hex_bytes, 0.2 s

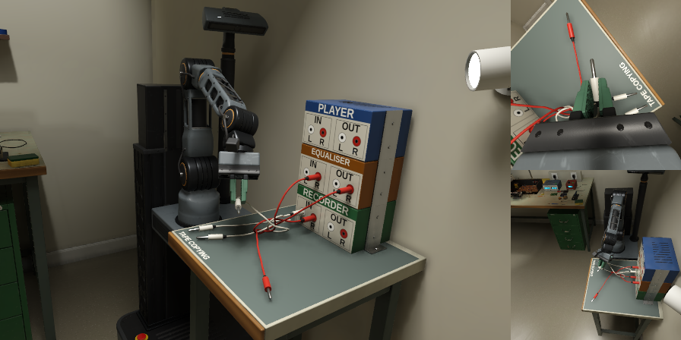R -22 300 789, 4 84 -54, -100 0 -8, 12. Base. Camera 431, 2 28 96, 100 -6 0

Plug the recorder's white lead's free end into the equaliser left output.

7FC76A7C594E8155D3FF6800800800
